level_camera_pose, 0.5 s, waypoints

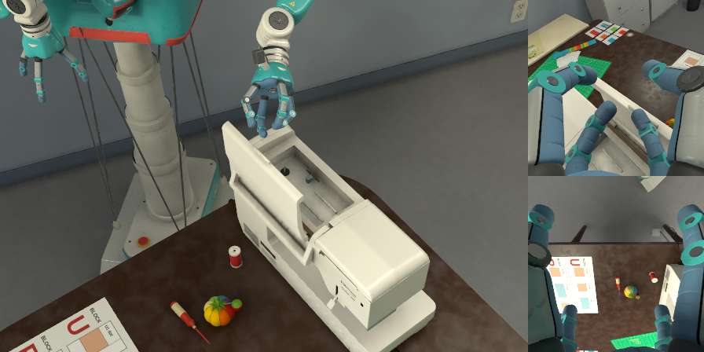R -524 1113 1236, 0 100 0, 98 0 -19, 126, tips 0 -73 123, 72 0 123, 0 72 123, -72 0 123. L -48 1073 1016, -6 34 -94, -87 -47 -12, 35, tips 0 40 123, 31 0 123, 0 -9 115, -32 0 124. Camera 1595, -4 77 64, 100 6 0
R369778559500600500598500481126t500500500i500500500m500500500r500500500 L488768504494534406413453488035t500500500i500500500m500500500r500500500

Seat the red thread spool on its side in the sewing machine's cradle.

L488768504494534406413453488013m500523478
